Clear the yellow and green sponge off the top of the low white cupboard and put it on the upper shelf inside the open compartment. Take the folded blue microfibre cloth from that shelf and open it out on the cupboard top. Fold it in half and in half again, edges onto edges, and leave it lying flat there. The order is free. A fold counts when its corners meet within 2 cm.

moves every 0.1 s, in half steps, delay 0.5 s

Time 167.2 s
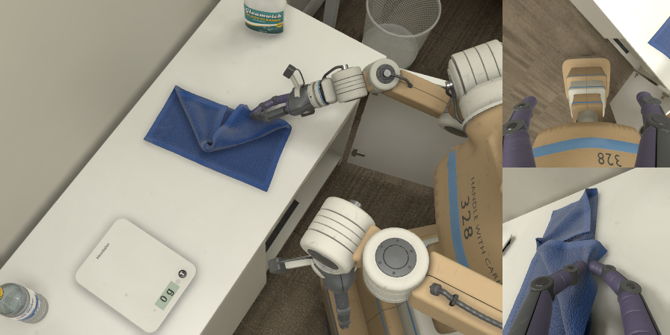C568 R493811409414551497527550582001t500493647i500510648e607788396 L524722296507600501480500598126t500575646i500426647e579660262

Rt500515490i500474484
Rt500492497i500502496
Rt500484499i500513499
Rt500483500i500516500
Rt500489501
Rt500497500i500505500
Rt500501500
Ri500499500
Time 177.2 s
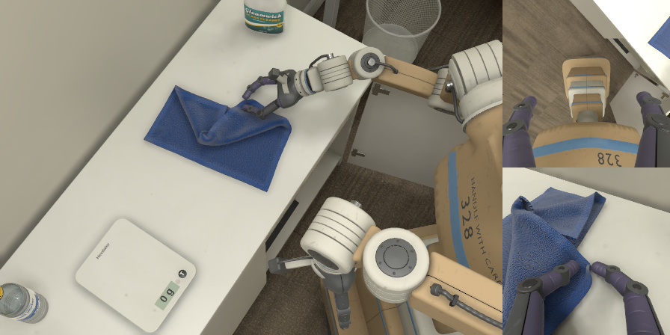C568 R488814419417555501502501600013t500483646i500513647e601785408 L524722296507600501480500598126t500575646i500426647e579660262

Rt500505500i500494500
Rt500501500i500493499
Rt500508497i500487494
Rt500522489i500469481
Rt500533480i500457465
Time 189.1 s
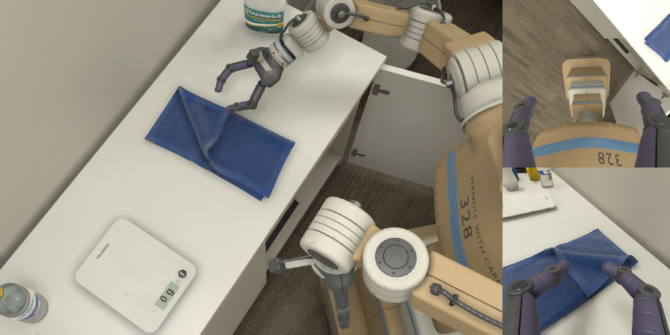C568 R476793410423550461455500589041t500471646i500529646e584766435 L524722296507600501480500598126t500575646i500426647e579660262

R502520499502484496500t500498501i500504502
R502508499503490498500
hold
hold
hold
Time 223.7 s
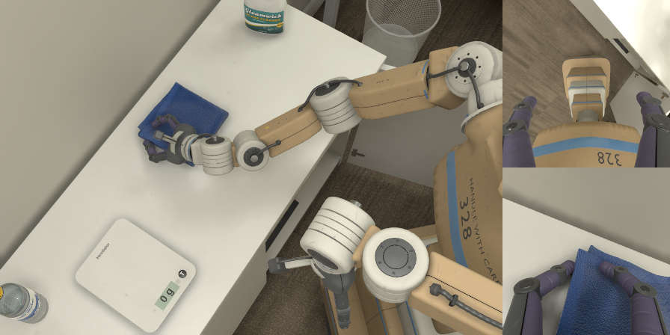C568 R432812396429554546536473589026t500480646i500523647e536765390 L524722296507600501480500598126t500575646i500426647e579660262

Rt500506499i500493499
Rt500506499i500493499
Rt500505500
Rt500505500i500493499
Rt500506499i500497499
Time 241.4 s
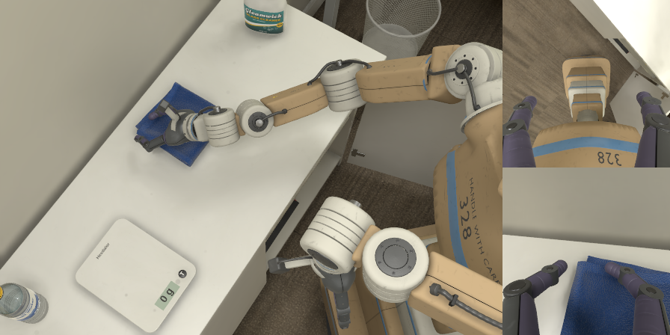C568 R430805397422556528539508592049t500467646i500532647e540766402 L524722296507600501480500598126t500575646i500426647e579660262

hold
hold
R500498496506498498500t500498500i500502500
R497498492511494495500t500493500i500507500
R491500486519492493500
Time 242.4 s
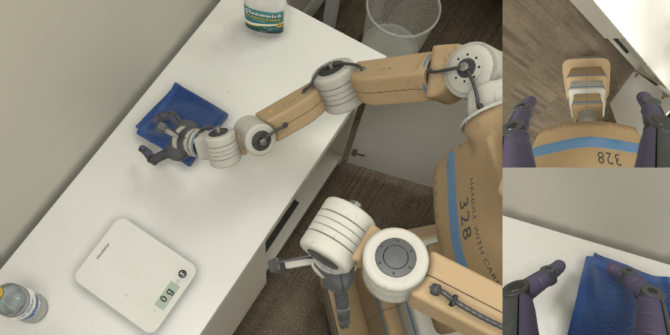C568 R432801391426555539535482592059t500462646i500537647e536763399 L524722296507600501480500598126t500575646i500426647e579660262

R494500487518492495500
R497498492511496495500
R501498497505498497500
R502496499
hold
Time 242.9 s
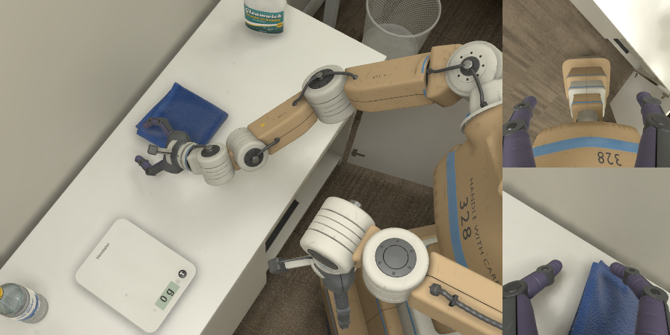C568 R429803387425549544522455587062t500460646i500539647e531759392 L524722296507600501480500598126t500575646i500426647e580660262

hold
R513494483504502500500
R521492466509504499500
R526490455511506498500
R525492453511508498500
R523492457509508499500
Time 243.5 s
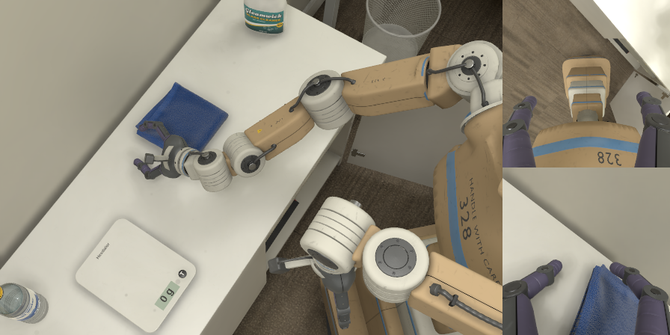C568 R428804386425549545519450585062t500460646i500539647e530758390 L524722296507600501480500598126t500575646i500426647e580660262

R521492466508506497500
R514494481
hold
R503496498
hold
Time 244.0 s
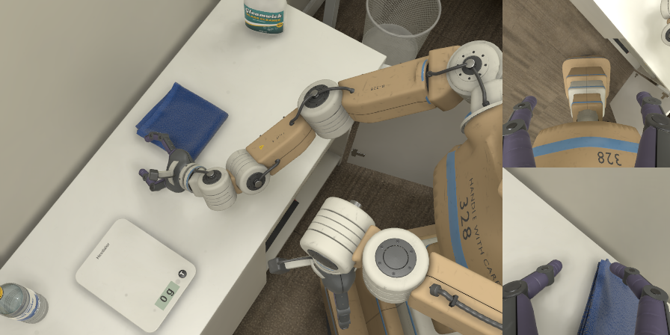C568 R432803377428546552522444580062t500460646i500539647e529758381 L524722296507600501480500598126t500575646i500426647e579660262

R504494500498502501500t500496500i500504500
R510490512493504504500
R518486529485506507500
R526480545476510511500
R530476554471514514500
R531478556469518515500
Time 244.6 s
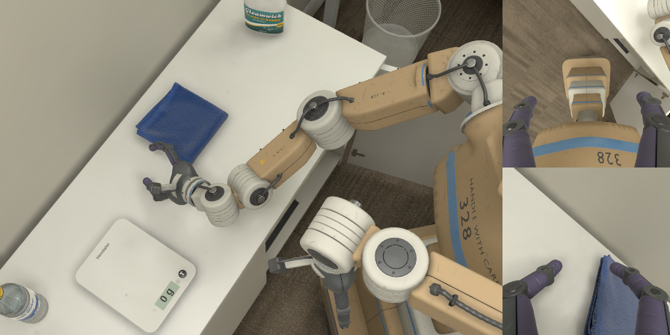C568 R434803373430546555523442578062t500460646i500539647e529758378 L524722296507600501480500598126t500575646i500426647e579660262

R532482553470522517500
R528490548475526516500e514502534
R526498545478530514500e507500519
R525504539482532513500
R523508533485534514500 L503498498
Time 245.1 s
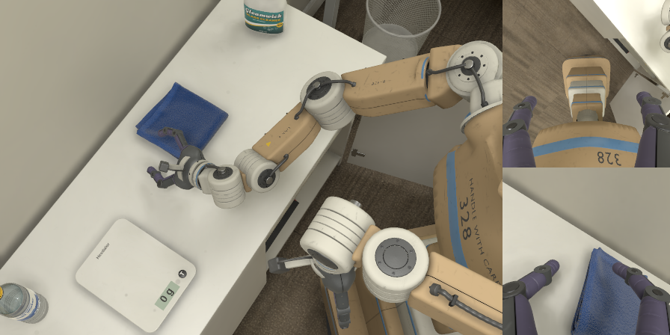C568 R440799383430550552534460585069t500457646i500542647e533761395 L524722296507600501480500598126t500575646i500426647e579660262

R520510532485534514500
R520512532487534513500
R520518528489532512500
R517522523492526510500
R511526514494516506500
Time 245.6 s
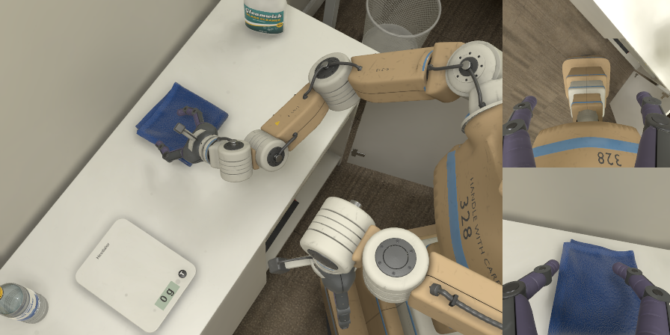C568 R446799395437552557559484579069t500457646i500543647e535761401 L524722296507600501480500598126t500575646i500426647e579660262

R506528506497508502500e506518468
R506528498500500500500
R505524497500494500500
R506512491501482502500
R510502489501472502500
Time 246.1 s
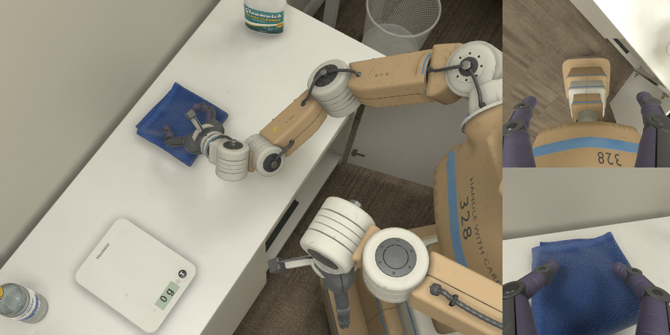C568 R451805403448553567579500561069t500457646i500543647e536763396 L524722296507600501480500598126t500575646i500426647e579660262

R510498486500464500500
R510496486500460500500
R510496486500460500500
R510496486500458500500
R510496486501458502500e551508555
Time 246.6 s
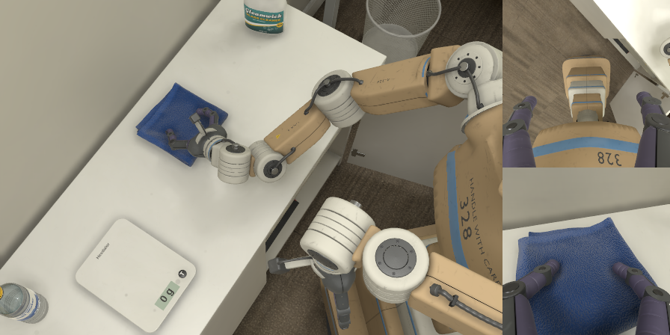C568 R452811403444553564575501566070t500457646i500543647e540767398 L524722296507600501480500598126t500575646i500426647e579660262

R510496486501458502500e549502554
R509496487500458500500e545498549
R509496487500458500500e541492545
R509496487500458500500
R509498487500458500500
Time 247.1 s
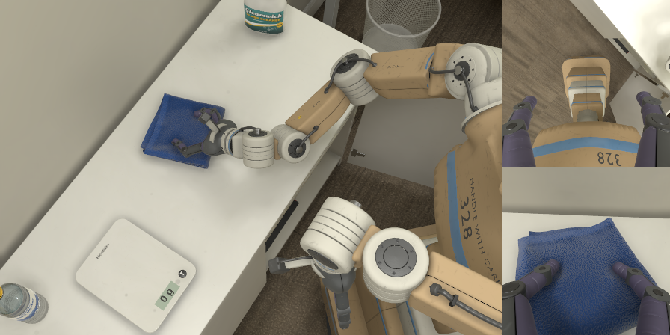C568 R453811399426553540548501588070t500457646i500543647e552770413 L524722296507600501480500598126t500575646i500426647e579660262

R509498487500458500500
R509498487498460501500
R509498487500460500500
R507496489500460500500
R507496489499460498500
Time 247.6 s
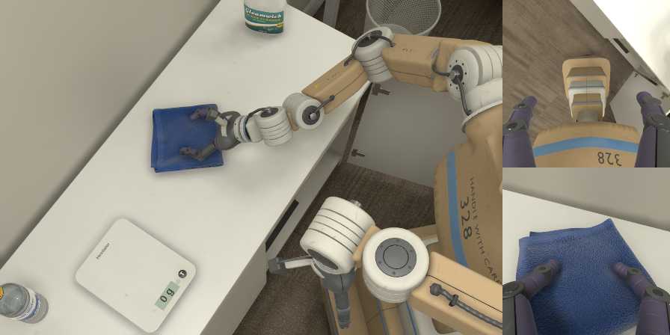C568 R454811395416553511513500599070t500457646i500543647e561768425 L524722296507600501480500598126t500575646i500426647e579660262

R507496489499460498500
R506498487500458500500e481472512
R506496487500460500500
R505496490500468500500t500499500
R504496491500478500500
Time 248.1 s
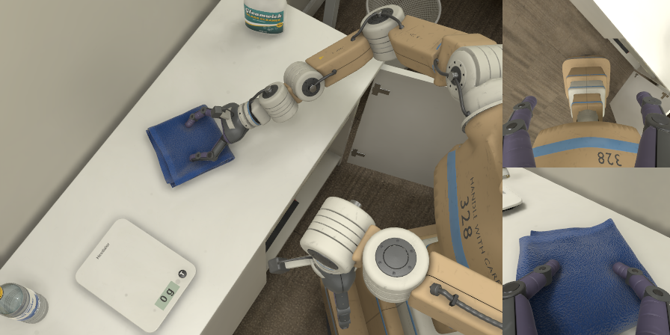C568 R456811392417552481477500597070t500457646i500543647e563760433 L524722296507600501480500598126t500575646i500426647e579660262

R503498493500486500500
R504498495500492500500
R503496498500496500500
hold
hold
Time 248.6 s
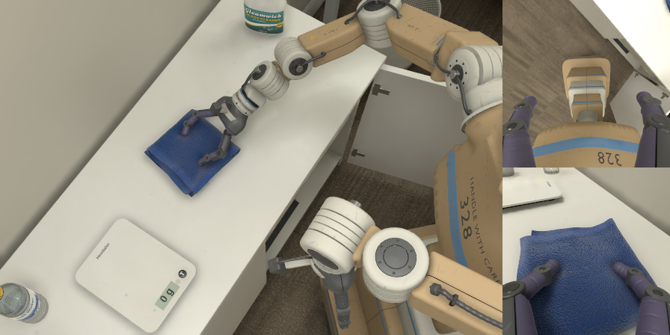C568 R457811388428553455447500585070t500457646i500543647e559755434 L524722296507600501480500598126t500575646i500426647e579660262

hold
R503474498499502503500t500512500i500488500
R502452496498506504500
R502444489498516504500t500512500i500488500
R504452481498526504500t500507499i500489498
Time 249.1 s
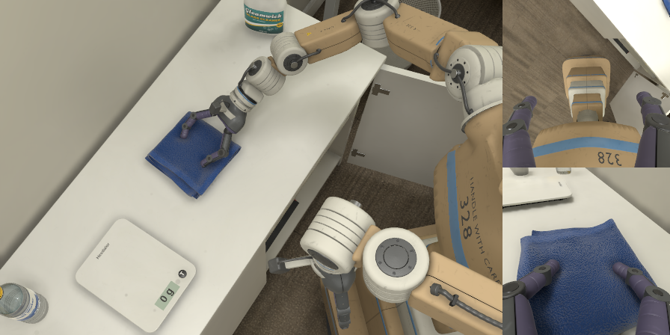C568 R458811388430553451443500582070t500456646i500543647e558755434 L524722296507600501480500598126t500575646i500426647e579660262

R506464472498534501500t500521494i500470490
R507478470500536500500t500507498i500491498
R506484468500538500500t500496501i500507502
R504488469500538500500i500515505
R504488469500538500500e484540456
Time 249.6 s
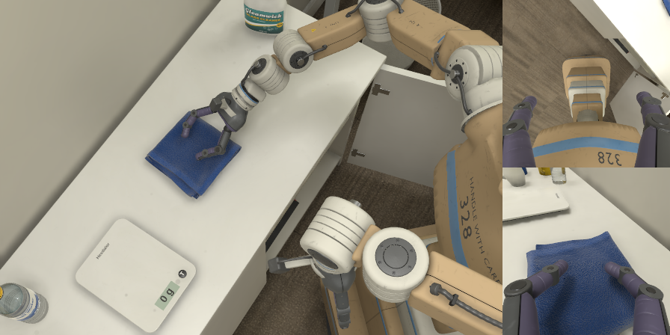C568 R458802386424550459452500588043t500470646i500529646e561753437 L524722296507600501480500598126t500575646i500426647e579660262

R504488469502538499500t500498501e480540449
R505488471502538499500e474538443
R504488469499538498500e460528440
R504490469499538498500
R506490468501538497500
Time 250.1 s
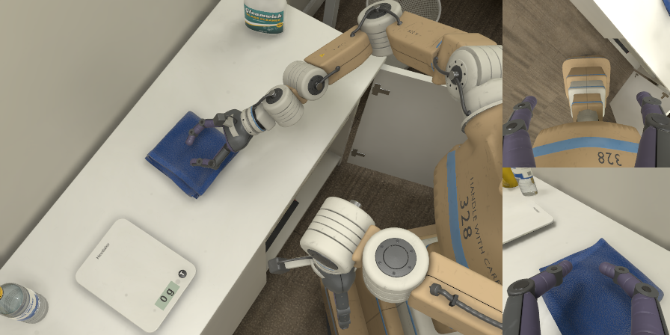C568 R458798379415551486484501599038t500472645i500527646e560762430 L524722296507600501480500598126t500575646i500426647e579660262

R505490471502536499500
R502490477502532499500
R500490486502524499500
R504494491502514499500
R504494495
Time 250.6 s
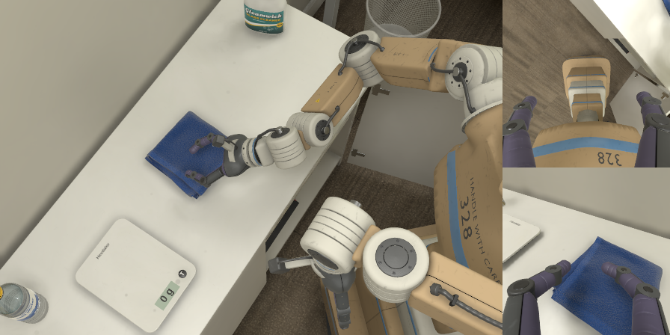C568 R459796371416553514518501598040t500472646i500528647e548766416 L524722296507600501480500598126t500575646i500426647e579660262

hold
R503496498
hold
Rt500505500i500495500
R498502497505506497500t500509498i500488497
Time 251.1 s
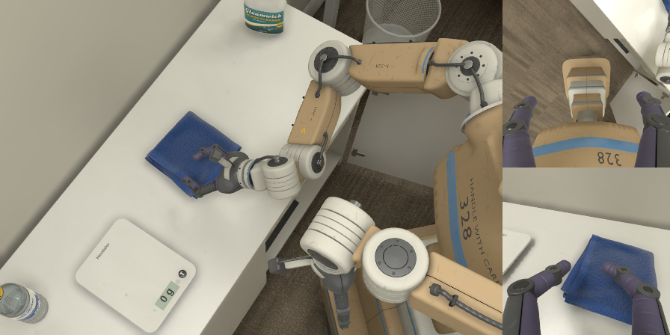C568 R459795368420553530535500594040t500472646i500528647e535757407 L524722296507600501480500598126t500575646i500426647e579660262

R490510492510512494500t500504500i500496500
R483518487517518489500t500510497i500485496
R477526486522522486500t500498501i500503501
R475526487524524485500
R475528487523524483500
R482532490519520485500
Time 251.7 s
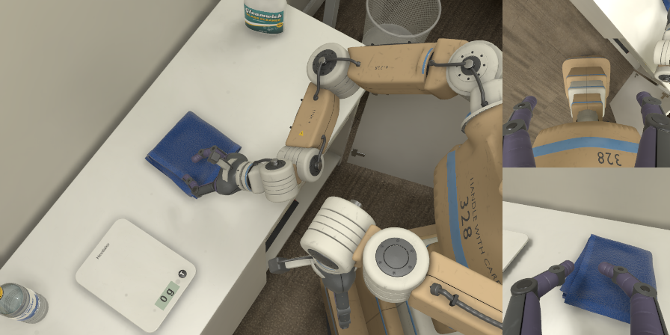C568 R458796368423554535539496592025t500478645i500520645e534758403 L524722296507600501480500598126t500575646i500426647e579660262

R490536492514514491500
R497536495507506496500
R503530498
R504516500
hold
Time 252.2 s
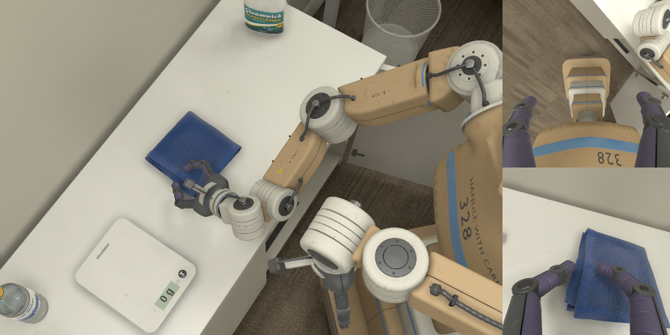C568 R451805366440554560555473579029t500477646i500523646e531760377 L524722296507600501480500598126t500575646i500426647e579660262

hold
hold
hold
hold
hold
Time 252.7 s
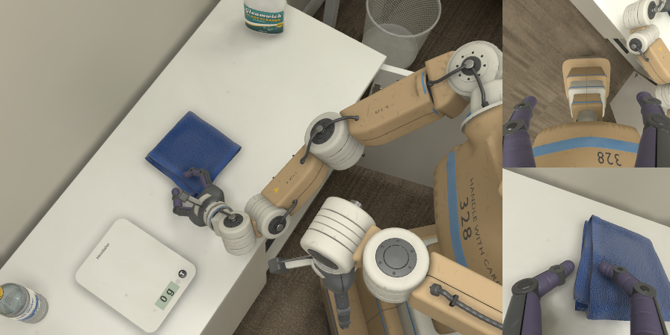C568 R451812365443553563556469577030t500477646i500523646e533762369 L524722296507600501480500598126t500575646i500426647e579660262

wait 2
Rt500505500i500496500
hold
Rt500505500i500496500
R503496501t500505500i500496500
Rt500505500i500496500
Rt500505500i500496500
R503494501t500505500i500495500
Rt500505500i500495500
Rt500505500i500495500
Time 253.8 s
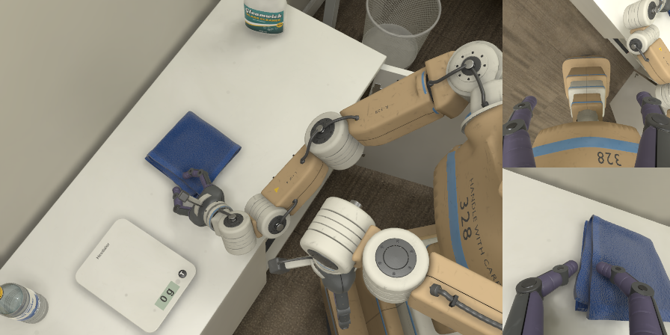C568 R451812365443553563556469577021t500482646i500520646e533762369 L524722296507600501480500598126t500575646i500426647e579660262

Rt500505500i500495500
Rt500505500i500494500
Rt500506500i500494500
Rt500506499i500492499
Rt500503499i500495498
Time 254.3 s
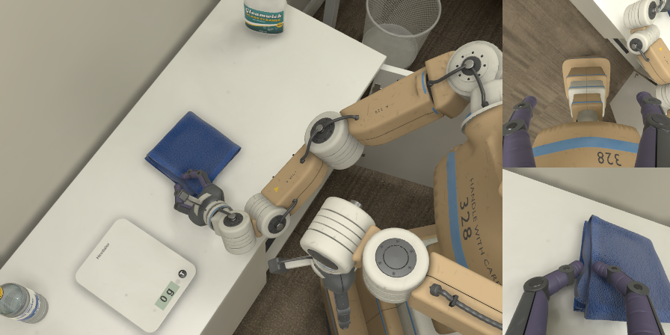C568 R451811365443553563556469577008t500490646i500515647e533762369 L524722296507600501480500598126t500575646i500426647e579660262

Rt500516492i500475488
Rt500528483i500459474
Rt500535474i500450460
Ri500451461
Rt500534475
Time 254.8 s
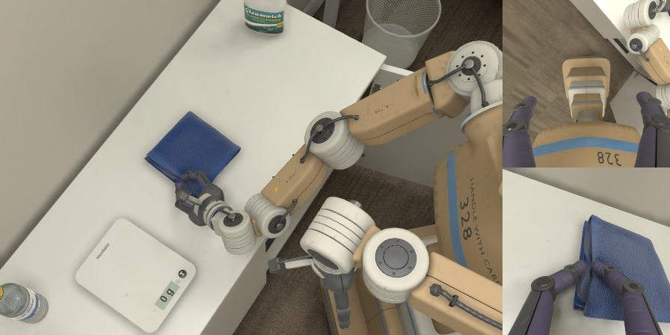C568 R451811365443553563556469577000t500496646i500512648e533762369 L524722296507600501480500598126t500575646i500426647e579660262

hold
hold
R506474506495500503500
R510452512491498508500
R513444518489498509500
R514450515490498506500
R510466508493500504500
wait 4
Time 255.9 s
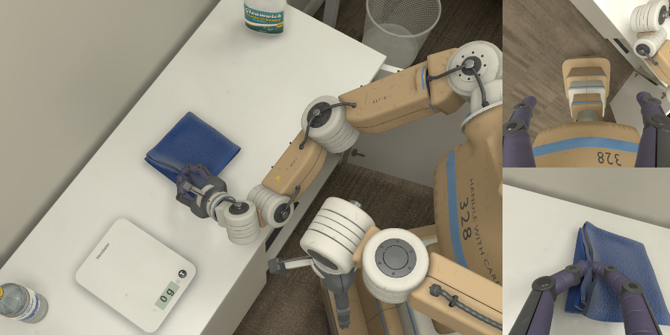C568 R452803368440554558556477579000t500496646i500512648e531760382 L524722296507600501480500598126t500575646i500426647e579660262

R500480500
R497464499500498500500
R493464497
R491478494502498499500
R489498490504500500500
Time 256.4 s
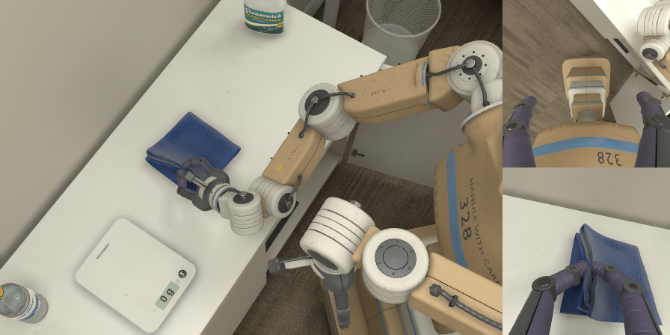C568 R453801369439555557557479580000t500496646i500512648e530759383 L524722296507600501480500598126t500575646i500426647e579660262

R491516489504502500500
R495526489503502498500
R496528490503502498500
R497528492505502497500
R497524492507502496500
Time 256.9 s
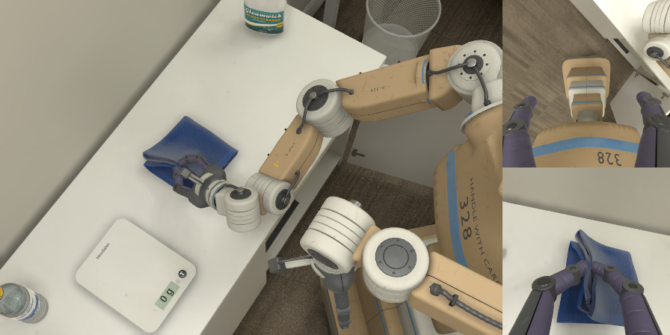C568 R451795368439555557556478580000t500496646i500512648e529757382 L524722296507600501480500598126t500575646i500426647e579660262

R497522492507500496500
R498522494507500496500
R501512497
hold
hold
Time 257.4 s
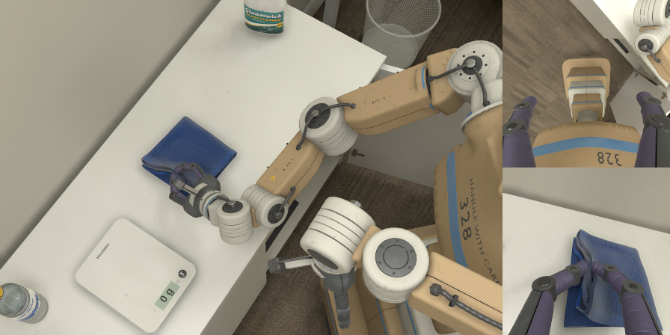C568 R449803366442554561557473578000t500496646i500512648e531760372 L524722296507600501480500598126t500575646i500426647e579660262

hold
hold
R508500495502498499500
R514502489503496498500
R516504485503496498500
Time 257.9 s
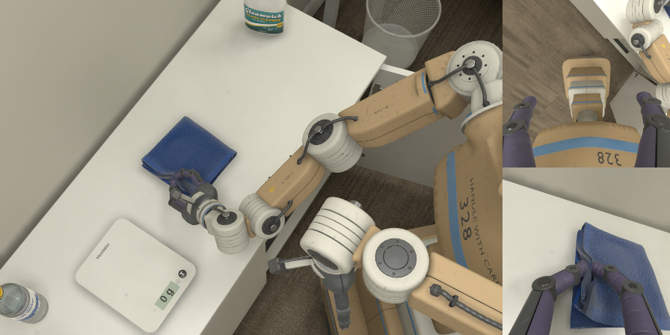C568 R448807365443553563556469577000t500496646i500512648e532760367 L524722296507600501480500598126t500575646i500426647e579660262

R514504489503496498500
R510500494
hold
hold
hold
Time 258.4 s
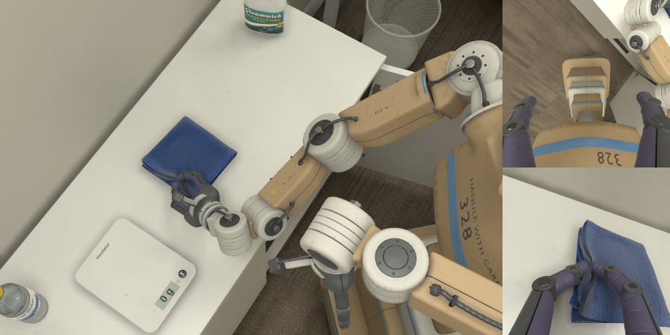C568 R450808363443553563554467577000t500496646i500512648e532761367 L524722296507600501480500598126t500575646i500426647e579660262

hold
Rt500530478i500454466
Rt500512490i500473483
Rt500487498i500502496
Rt500477500i500516499
Rt500476501i500521501
Rt500485501i500517502
Rt500496500i500506501
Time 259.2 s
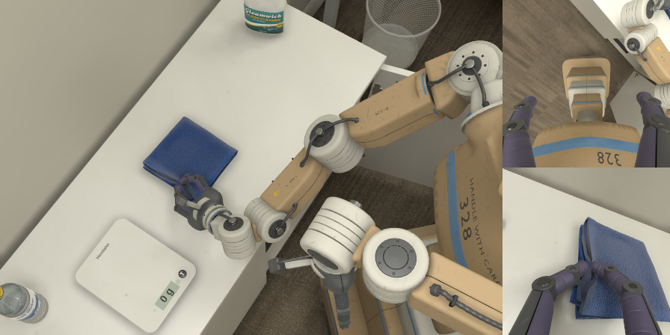C568 R450809362442553563553466578000t500495646i500511647e533761367 L524722296507600501480500598126t500575646i500426647e579660262

Rt500501500
R503494498
hold
R501492497
R500490496
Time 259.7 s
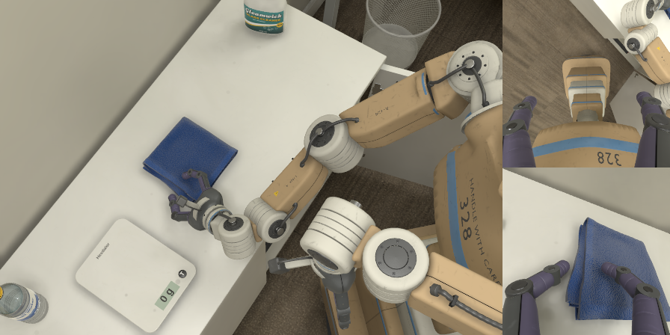C568 R450809362442553562553466578042t500470646i500529647e533761367 L524722296507600501480500598126t500575646i500426647e579660262

R495486496502498499500
R486480500503494498500
R476474503503490498500
R474474507503490498500
R480478506503492498500
hold
